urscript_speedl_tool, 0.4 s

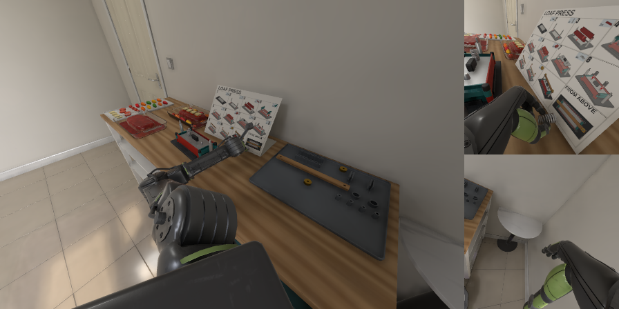R 339 133 -272, 0 100 0, 94 0 33, 96, tips 15 -12 123, 21 106 124, 4 106 125, -13 107 122, -28 104 102. L 61 458 655, 55 71 43, 61 1 -79, 7, tips 15 -30 124, 16 -61 125, 6 -44 68, -10 -40 61, -21 -40 55. Base. Head 71 37. Camera 498, 0 61 80, 100 0 0

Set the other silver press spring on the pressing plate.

speedl(in_tool([0.000, 0.000, 0.000, 0.00, 0.00, 0.00]), a=5) # right
rq_move(0) # right
set_thumb([0.000, 0.000, 0.000]) # right
set_index([0.000, 0.000, 0.000]) # right
set_middle([0.000, 0.000, 0.000]) # right
set_ring([0.000, 0.000, 0.000]) # right
set_little([0.000, 0.000, 0.000]) # right
speedl(in_tool([0.071, -0.040, -0.136, -0.43, -0.41, 0.50]), a=5) # left
rq_move(255) # left
set_thumb([0.000, 0.000, 0.000]) # left
set_index([0.000, 0.000, 0.000]) # left
set_middle([0.000, 0.000, -0.007]) # left
set_ring([0.000, -0.003, -0.006]) # left
set_little([-0.002, 0.001, -0.004]) # left
set_base([0.000, 0.000, 0.000])
set_head([0.00, 0.00])
